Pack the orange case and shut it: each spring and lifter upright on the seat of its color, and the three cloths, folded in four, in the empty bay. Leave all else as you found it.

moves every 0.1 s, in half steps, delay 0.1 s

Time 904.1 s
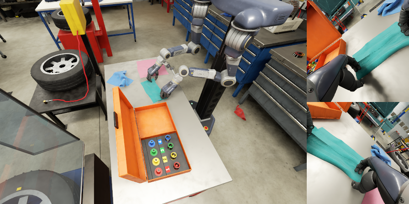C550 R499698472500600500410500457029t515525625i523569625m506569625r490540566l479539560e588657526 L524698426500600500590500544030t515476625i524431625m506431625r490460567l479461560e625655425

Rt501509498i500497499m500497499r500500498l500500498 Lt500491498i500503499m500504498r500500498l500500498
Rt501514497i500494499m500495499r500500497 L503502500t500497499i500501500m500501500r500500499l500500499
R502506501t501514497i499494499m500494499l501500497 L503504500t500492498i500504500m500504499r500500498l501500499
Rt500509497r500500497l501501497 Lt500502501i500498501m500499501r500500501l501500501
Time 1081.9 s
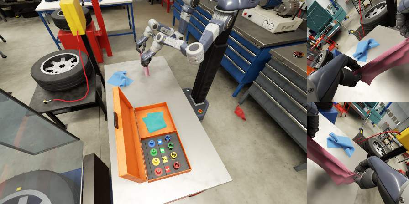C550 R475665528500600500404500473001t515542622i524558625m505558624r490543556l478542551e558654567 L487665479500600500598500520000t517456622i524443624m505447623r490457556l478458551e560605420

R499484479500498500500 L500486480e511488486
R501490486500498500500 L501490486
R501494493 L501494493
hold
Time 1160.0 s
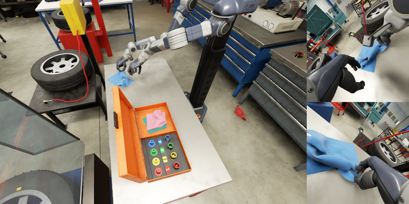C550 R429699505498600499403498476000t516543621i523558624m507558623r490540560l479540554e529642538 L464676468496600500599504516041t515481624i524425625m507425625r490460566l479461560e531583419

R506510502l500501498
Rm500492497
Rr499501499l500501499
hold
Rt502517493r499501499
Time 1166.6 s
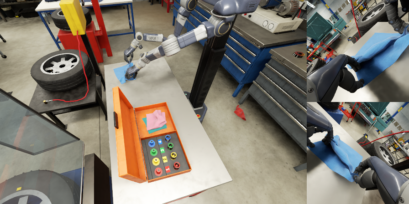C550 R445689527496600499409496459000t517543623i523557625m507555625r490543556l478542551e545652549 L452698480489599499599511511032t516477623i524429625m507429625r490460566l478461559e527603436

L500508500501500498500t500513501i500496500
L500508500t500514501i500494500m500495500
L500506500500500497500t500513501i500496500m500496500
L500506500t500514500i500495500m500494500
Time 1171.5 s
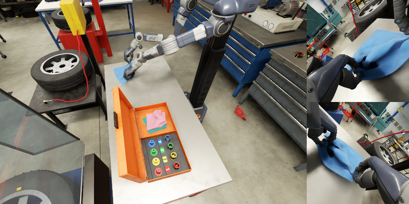C550 R445689527496600499409496459000t517543623i523557625m507555625r490543556l478542551e545652549 L449699480498600501599502511007t517458619i523436623m506435622r490460561l479460556e526604440

Li501499501r500499497l500500498
Lt499505502m500500501r500499499l500499498
Lt499505502r499498500l500499500
Lt499505502m500499501r499499501
Lt499507502i500498501r500500502l500500502
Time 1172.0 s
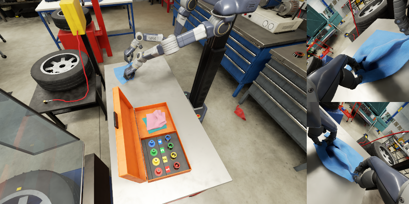C550 R445689527496600499409496459000t517543623i523557625m507555625r490543556l478542551e545652549 L449699480498600501599502511013t516463622i523435624m506435624r490459559l479459553e526604440

Lt499510502i500497501m500498501l501501504
L506506499t499511502i500497501m500497501r500501506l500501503
L506506499t500511502l500500503
Lt500510502i501497501l500500502
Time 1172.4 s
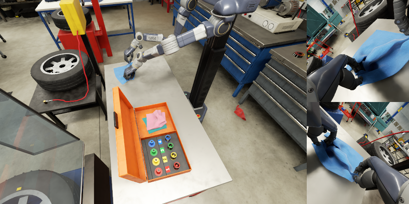C550 R445689527496600499409496459000t517543623i523557625m507555625r490543556l478542551e545652549 L449698480498600501599502511020t515468623i523433625m506433625r490460563l478460557e526603440

L506506499i501500500m500500501r500500502
Lm500501501
L504506501t500502501i500504500m500504501l501501501
Lt501492498i499505499m500504498r500500499
L506506499t502481494i498510497m500508496r500500497l500500498
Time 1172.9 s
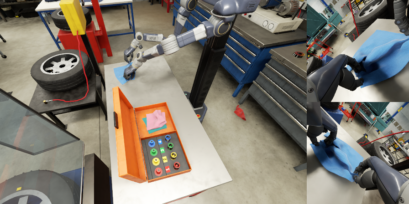C550 R445689527496600499409496459000t517543623i523557625m507555625r490543556l478542551e545652549 L449698480498600500599502511023t515472624i524434626m506434626r490460566l479461559e526603440

Lt502476492i498511496m499509495l501500497
Lm499507497r500500497
L503502500t501489496i499506499m500505499r500500497l501499498
L503504500t501488496i499507499m500505499l500500498
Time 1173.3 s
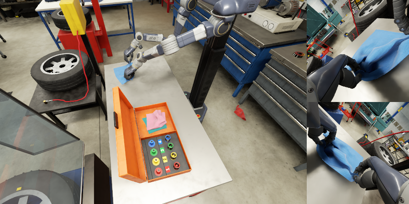C550 R445689527496600499409496459000t517543623i523557625m507555625r490543556l478542551e545652549 L449699480498600501599501511001t516457620i523441623m506441622r490460562l479461556e526604440

Lr500500497l500500498
Li499508498m500506498r500500497l500500498
L503504500l500499498
Lt502487495i499509497m500507498r500499498l500499498
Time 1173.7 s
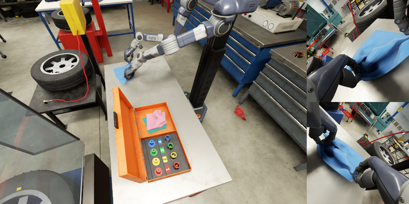C550 R445689527496600499409496459000t517543623i523557625m507555625r490543556l478542551e545652549 L449699480498600501599502511001t516457621i522442624m506441623r490460559l479460554e526604440

Lt502485494i499510497m499507498r500499498l500499498
L504506498m499508497
Lt502484493r500499499l500499499
L506506499t502483493i499511496m500508497
Lr499499499
Lr499499499
L504504501m499509496r499499499
Lr500499499
Li498512496
hold
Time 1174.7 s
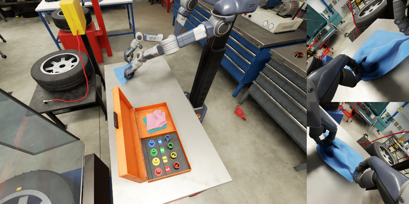C550 R445689527496600499409496459000t517543623i523557625m507555625r490543556l478542551e545652549 L449698480498600500599502511000t516458622i523442625m506443624r490457556l478458551e526604440

hold
L504506498t502482492
R501496498 L504502498
R498488496 L507492498498500499500
R498476493 L509476495
R499464492498502503500 L510458490498500503500
R497456490496506505500 L514448485498498506500
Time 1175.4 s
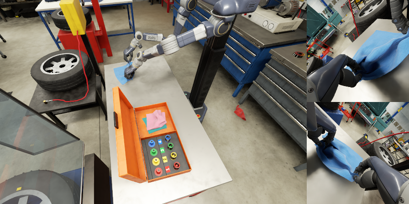C550 R444686526497600499409496459000t517543623i523557625m507555625r490543556l478542551e544652549 L450696480499600500599501511000t516458622i523442625m506443624r490457556l478458551e526602438

R499452492498508506500 L515444484498498506500e503462467
R499452489498506506500 L514444483501498506500e505460468
R500454487497506508500 L514446483501498506500e506464469
R501454486497504508500 L515448481498498506500e508466471
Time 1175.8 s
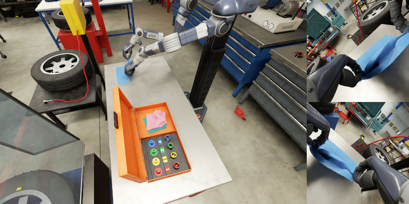C550 R443677524492600497407492464000t517543623i523557625m507555625r490543556l478542551e544651548 L452685476494600499599506512000t516458622i523442625m506443624r490457556l478458551e527594430

R505458481498502506500 L515448481498498506500e508466473
R506456479498502506500 L512448479499496507500
R507458478498502506500 L511450476499498507500
R507460478497502508500 L513452474499498507500
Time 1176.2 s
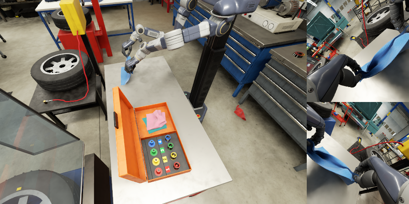C550 R443667520487599495407486466000t517543623i523557625m507555625r490543556l478542551e543651547 L454673472489599498598511515000t516457622i523442625m506443624r490457556l478458551e529586423

R508460476497502508500e498500496 L511450473498498509500e517470472
R508460476498502506500e497498488 L511450473498498509500e517468475
R507458478498502506500 L511452473498498509500e518468476
R507458478498502509500 L511452473498498509500
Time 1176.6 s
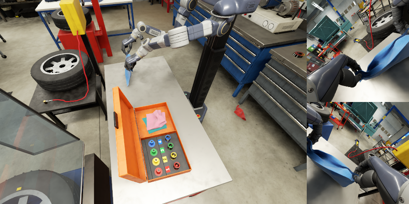C550 R444659515482598494407481468000t517543623i523557625m507555625r490543556l478542551e543651545 L456663466483598497597518516000t516457622i523442625m506443624r490457556l478458551e533579416

R508458476498502509500 L511452473498498509500
R508458476497502508500 L509450472498498509500
R507460478498502506500 L509452472498498509500
R507462478498502506500 L511454473499498507500e521468483
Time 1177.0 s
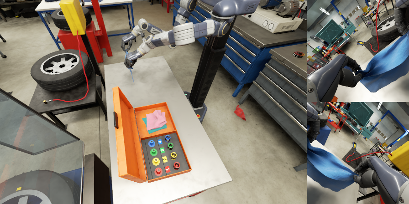C550 R445650510476597492408475470000t517543623i523557625m507555625r490543556l478542551e542651542 L458652460476597495595524517000t516457622i523441625m506443624r490457556l478458551e538573410

R506466479498500506500 L510458477498498506500e518468486
R505472484498500506500 L508466481498498506500
R506478489 L507474488
R505484494498502503500 L505480491500498503500
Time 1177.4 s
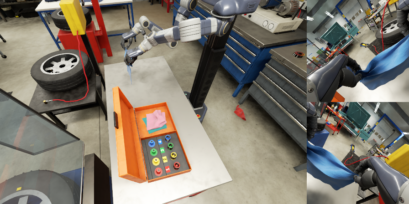C550 R446642505472596491409470471000t517543623i523557625m507555625r490543556l478542551e541649540 L459643454471596494594529518000t516457622i523441625m506443624r490457556l478458551e543567406

R502490497 L502490497
hold
hold
hold
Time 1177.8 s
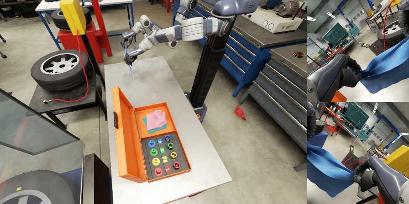C550 R446640504470595490409469472000t517543623i523557625m507555625r490543556l478542551e541649540 L460641453470595494593530519000t516457622i523441625m506443624r490457556l478458551e544566405

hold
hold
hold
hold
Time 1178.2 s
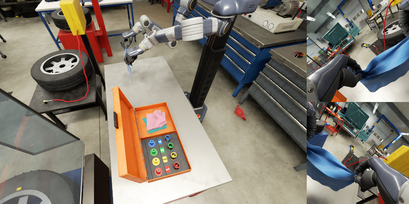C550 R446640504470595490409469472000t517543623i523557625m507555625r490543556l478542551e541649540 L460641453470595494593530519000t516457622i523441625m506443624r490457556l478458551e544566405

hold
hold
hold
hold
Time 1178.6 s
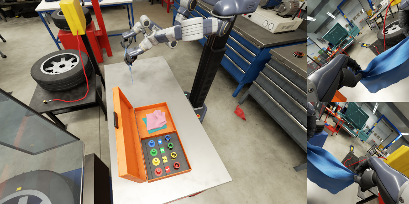C550 R446640504470595490409469472000t517543623i523557625m507555625r490543556l478542551e541649540 L460641453470595494593530519000t516457622i523441625m506443624r490457556l478458551e544566405

hold
hold
hold
hold
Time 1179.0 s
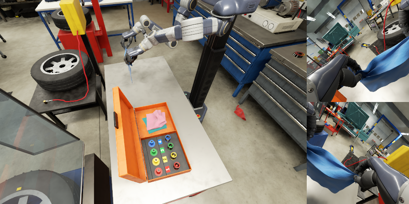C550 R446640504470595490409469472000t517543623i523557625m507555625r490543556l478542551e541649540 L460641453470595494593530519000t516457622i523441625m506443624r490457556l478458551e544566405

hold
hold
hold
hold
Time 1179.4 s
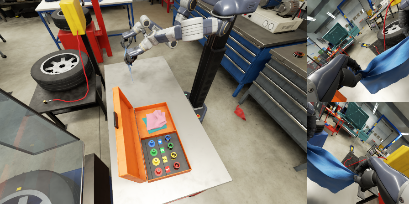C550 R446640504470595490409469472000t517543623i523557625m507555625r490543556l478542551e541649540 L460641453470595494593530519000t516457622i523441625m506443624r490457556l478458551e544566405

hold
hold
hold
hold
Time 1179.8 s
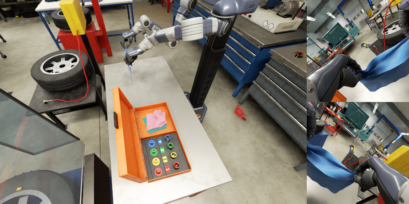C550 R446640504470595490409469472000t517543623i523557625m507555625r490543556l478542551e541649540 L460641453470595494593530519000t516457622i523441625m506443624r490457556l478458551e544566405

hold
hold
hold
R503510500502500501500 L502510497499500502500
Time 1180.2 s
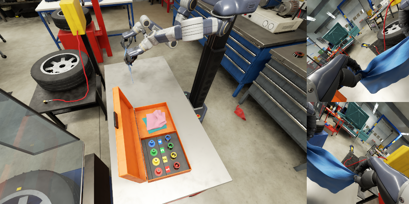C550 R446640504470595490409469472000t517543623i523557625m507555625r490543556l478542551e541649540 L460641453470595494593530519000t516457622i523441625m506443624r490457556l478458551e544566405

R502524497500500503500 L502524494499502504500
R504540495498500506500 L503536492499500507500e498536493
R507546495498500506500 L507544491498500509500e499544492
R517546498499500507500 L518544496497500508500e501542493
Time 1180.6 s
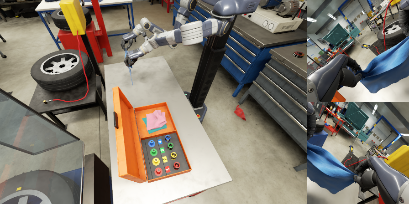C550 R446645503468594490410467472000t517543623i523557625m507555625r490543556l478542551e544651542 L459646452468594494593533519000t516457622i523441625m506443624r490457556l478458551e544571404

R526542503 L530540503498500506500e503542492
R537536508499498504500 L538534510e505538494
R541530512e548512530 L543530510500500503500e506530492
R544530512499500502500 L544530512e504528495
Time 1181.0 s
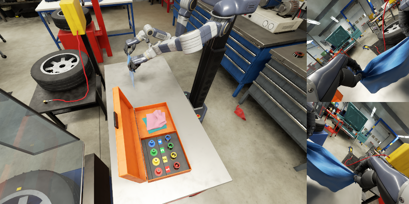C550 R451654503465593490411463472000t517543623i523557625m507555625r490543556l478542551e553656547 L465655452464593492591537518000t516457622i523441625m506443624r490457556l478458551e545580402

R544528512 L543528513
R543532513 L543530513
R541528512 L543528510
R544530512500500497500 L543530510e504524498
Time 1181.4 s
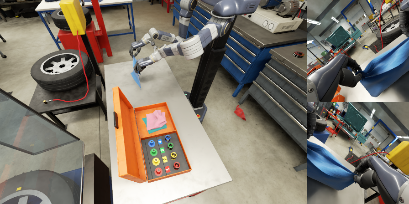C550 R460661506464593489412462472000t517543623i523557625m507555625r490543556l478542551e563658554 L474661454463593493591538518000t516457622i523441625m506443624r490457556l478458551e547586401

R543530513 L541530512500500497500e502522501
R541530512501500498500 L540530514501500496500e503522500
R540530511502500497500 L541532512501500496500e503526502
R540530511501500496500 L541530509500500497500e503524502
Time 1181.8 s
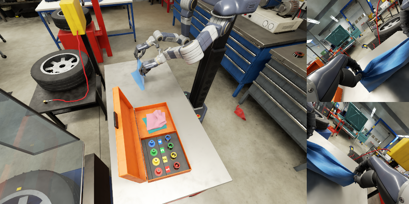C550 R469668508465593489411464472000t517543623i523557625m507555625r490543556l478542551e572658561 L483668456464593493591536518000t516457622i523441625m506443624r490457556l478458551e548591400

R540532511501500496500 L541530509501500496500e504522501
R541532512501500496500 L540532511501500496500e503524502
R541532512501500496500 L540532511501500496500e503524502
R540532511503500492500 L540532511501500493500
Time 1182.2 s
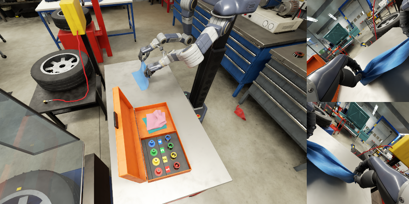C550 R478675510468594490410467472000t517543623i523557625m507555625r490543556l478542551e580657567 L491675458467594493592534518000t516457622i523441625m506443624r490457556l478458551e549597401

R540532511503500490500 L538532510500500490500
R538532510503500490500 L538532510501500488500
R538532510503500490500 L540532511503500487500
R540532511504500488500 L538530510503500487500e501514506
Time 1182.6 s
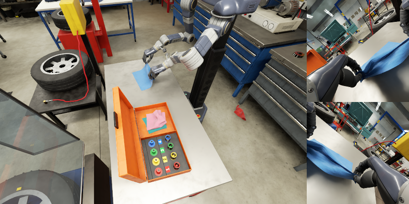C550 R487682513474596492408473471000t517543623i523557625m507555625r490543556l478542551e585655572 L500683461473596494594527518000t516457622i523442625m506443624r490457556l478458551e550602401

R540532511505500487500 L537530511503500487500e498510506
R537532511506500482500 L537532511504500482500m500509496e498508506
R535532510506500479500 L535532510503500480500e498504503
R529530508505500481500 L529530508505500481500e498504503
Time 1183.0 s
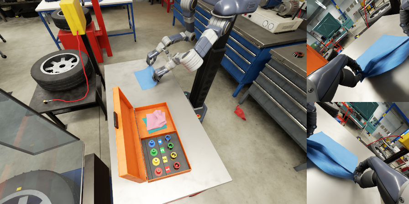C550 R495690515485599496406484470000t517543623i523557625m507555625r490543556l478542551e588654575 L508690463484599496597516519000t516458622i523442625m506443624r490457556l478458551e550604402

R521528506505500484500 L521528506502500484500i498513495
R512524504504500488500 L510522503501500488500t502481492
R505518504503500492500 L504516501502500491500
R502510501 L503508500
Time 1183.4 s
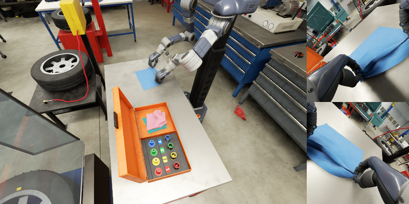C550 R500696516497600499405497470000t517543623i523557625m507555625r490543556l478542551e587654575 L513696464496600499598504519000t516458622i523442625m506444624r490457556l478458551e549606403

L502502501
hold
hold
R502500501t501519492i498489496m499490495r500499501 L502500501t502483493i499512496r500500501
R502502501497500500500t500509496i499493497m499495497r500498503l501498502 L502502501502500501500t500492497i500507497m500504498r500500503l501502502
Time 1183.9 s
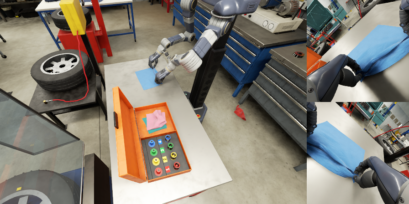C550 R500697516498600500405498470000t517543623i523557625m507555625r490543556l478542551e587654574 L513697464498600499598502519000t516458622i523442625m506443624r490457556l478458551e549606403

R502504501t498498501i500498500m500499500r500499505l500499504 L502504501t499503501i501502500m500500501r500502508l500501504
R502504501t498494501i500499500m500501500r500498506l500498505 Lt499507502i501500500m500498501r500502506l500502505
R502504501t498494501r500499504l500499504 L503502500t498508502i499500500r500501503l500501504
R502506501t498495501m500502501r500500502l500500502 Lt498507502i499500500r500500502l500500502
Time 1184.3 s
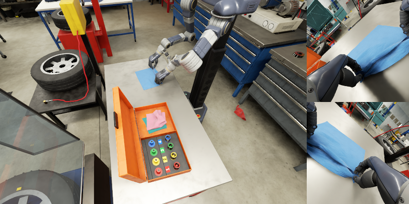C550 R500698516498600499405498470000t516541624i524556626m506555625r490541560l478540555e587654574 L513698464498600500598502519003t516460623i524442626m506442625r490459562l478460555e550606403

Rt498493501i500503500m500503501r500500502l501500502 L503502500t499508501i499497500m500497500r500500502l501500502
R505504504r500500502 Lt499507500i500497500
R506504505500498500500t499491501i500505500m500505500r500500502 L504502501t499509500i501495500m500495500r500500502
R508504503t499491501i500502500r500500502l500500502 L506502502500502500500t500508500l500500502
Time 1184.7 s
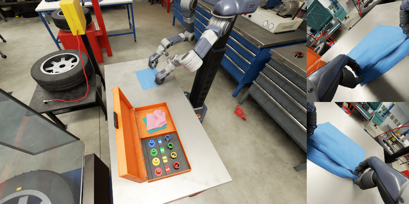C550 R500698516498600499405498470006t515537624i524558625m506557625r490541564l479539558e587654574 L514698464498600500598502519012t515467624i523440625m506440625r490459564l479461558e550606403

R508506503501496498500t499490501i500503500m500506500 L506502502t500510500i500495500m500495500
R508506503m500503500 L506502502t500509500
R508504503t500490500i500504500m500503500r500499501 Lt500510500i500495500m500495500
R509504505500498500500m500501500 L506502499
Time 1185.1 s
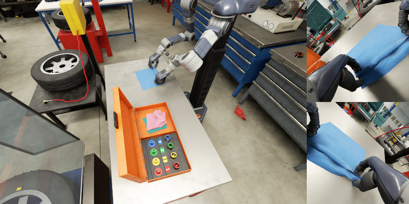C550 R501698516498600499405498468017t514530624i524561625m506563625r490541566l478539560e588654575 L514698464498600500598502518025t515475624i524435625m506434625r490459566l478461559e550606403

Rt500491500i500504500m500502500 L506502499500502500500t500509500i500495500m500495500
R506506505500498500500m500502500 L507502501
R506506505500496500500t500493500i500503500m500504500 Lt500508500i500495500m500495500
R508504503t500495501 L504502501t500506501
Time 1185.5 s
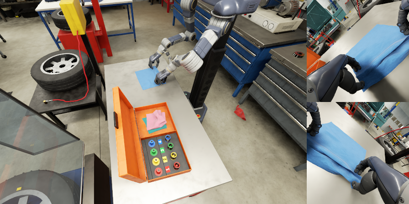C550 R502698517498600499406498467026t515524624i524565625m506565625r490540566l478539560e589654576 L515698464498600500598502518038t515482624i524429625m506429625r490459566l478461559e551606403

R508504503t500493501i500503500m500505500 L504502501499502502500t500507501i500495500m500495501
R508504503500498500500t500495501i500503500 L506502502m500497500
R508506503t500494501i500504500m500504500 Lt500507500i500495500m500495500
R508506503502496501500m500502500 L507504501
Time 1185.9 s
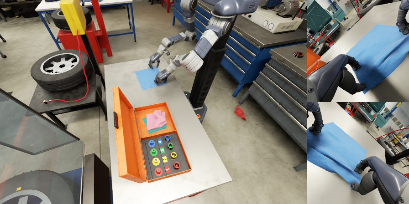C550 R503698517498600499406498465034t515520624i524569625m506570625r490540566l478539560e589653576 L516698464498600500599502517047t515487624i524424625m506424626r490459566l478461559e551606402

R509506505t500494500i500504500m500503500 L507502501500502500500t500508500i500495500m500495500
R508506506500498500500
R506504505500498500500t499493500i500504500m500503500 L504502501t499508500i500495500m500495500
R506504505500498500500i500502500 Lt499505500
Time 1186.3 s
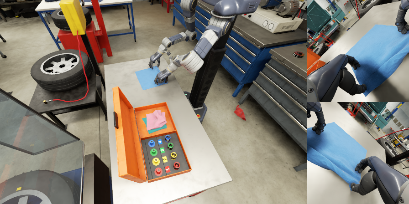C550 R504698518498600499407498463040t516518624i524573625m506573625r490540566l478539560e590653577 L516698464498600500599502516058t516492624i524419625m506419625r490459566l478461559e551606402

R506506505500498500500t498493500i500503500m500503500 L507504501t499507499i500495500m500495500
R506506505500496500500 L507502501500502500500t499505500m500496500
R508506506t498494500i500504500m500504500 L507502501t499506499i500495500m500495500
R506504505 L506502499499502502500t499504500m500496500
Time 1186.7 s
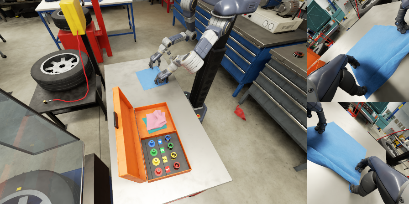C550 R505698518499600499408498462048t515513624i524576625m506576625r490540566l478539560e591653578 L517698464499600500599501516069t516498624i524414626m506414625r490459566l478461559e551606402

R506504505502498501500t498495500i500504500m500504500 Lt498506500i500495500m500495500
R506506505 L504504501t498505500
R508506506500496500500t499495500i500503500m500504500 L506504499t498506500i500495500m500495500
L507502501499502502500
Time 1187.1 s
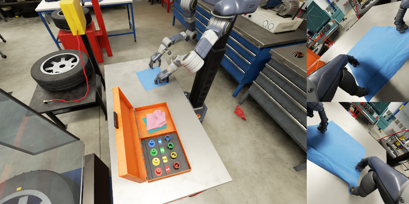C550 R505698518498600499408498461056t515509624i524580625m507580625r490540566l478539560e591652578 L518698464498600500599502515079t515503624i524409626m506409625r490459566l478461559e551606402

R506504505t499495500i500504500m500505500 Lt499505499i500495500m500494500
R506504505502498501500i500503500 L506504499m500496500
R506504505t500496500i500504500m499506500 L506504499500502500500t499505499i500495500m500495500
R506504505499496502500 L506502499
